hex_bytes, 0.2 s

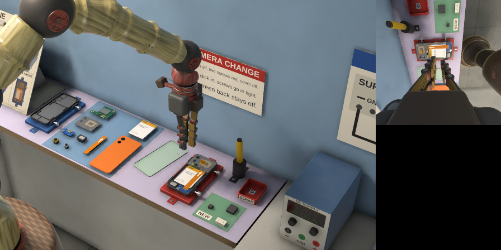R -6 1120 1333, 0 100 0, -56 0 -83, 13. Camera 1280, 0 62 78, 100 0 0

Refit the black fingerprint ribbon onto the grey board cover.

done
